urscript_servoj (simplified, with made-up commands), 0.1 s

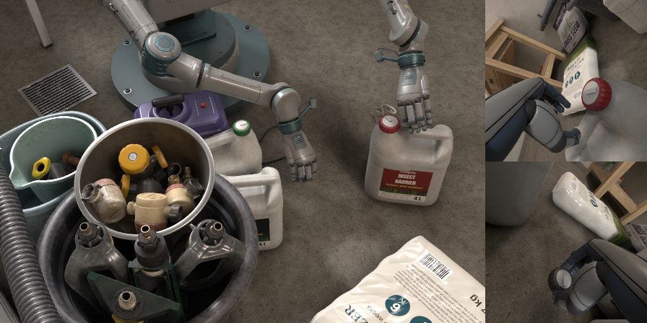R joints 72 -5 75 54 -119 -66 98, 619 122 70, 0 0 -100, 100 1 0, 34, tips 15 21 121, 22 71 123, 4 70 123, -12 64 119, -28 65 108. L joints 104 52 58 64 -42 -29 -52, 741 360 278, 41 19 -89, -71 68 -18, 40, tips 15 -20 122, 21 -75 123, 4 -75 122, -12 -76 120, -28 -78 107. Torso joints 125. Camera 1561 -382 1410, -60 21 -77, 39 92 -5
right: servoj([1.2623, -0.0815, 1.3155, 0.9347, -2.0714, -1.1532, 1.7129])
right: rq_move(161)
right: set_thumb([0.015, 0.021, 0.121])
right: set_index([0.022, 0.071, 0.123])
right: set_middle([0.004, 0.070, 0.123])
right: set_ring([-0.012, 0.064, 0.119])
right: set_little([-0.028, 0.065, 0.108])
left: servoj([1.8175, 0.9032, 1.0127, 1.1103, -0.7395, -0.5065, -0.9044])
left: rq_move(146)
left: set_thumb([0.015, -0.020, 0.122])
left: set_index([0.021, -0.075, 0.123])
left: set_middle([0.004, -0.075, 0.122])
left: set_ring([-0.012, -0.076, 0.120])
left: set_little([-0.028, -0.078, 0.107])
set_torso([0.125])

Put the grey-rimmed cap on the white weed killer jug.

right: servoj([1.3273, -0.0050, 1.3371, 1.0715, -2.0470, -1.1568, 1.7196])
right: rq_move(202)
right: set_thumb([0.018, 0.048, 0.113])
right: set_index([0.021, 0.053, 0.119])
right: set_middle([0.004, 0.060, 0.119])
left: servoj([1.9130, 0.8721, 0.8741, 1.1803, -0.8934, -0.2945, -0.7791])
left: rq_move(145)
set_torso([0.124])
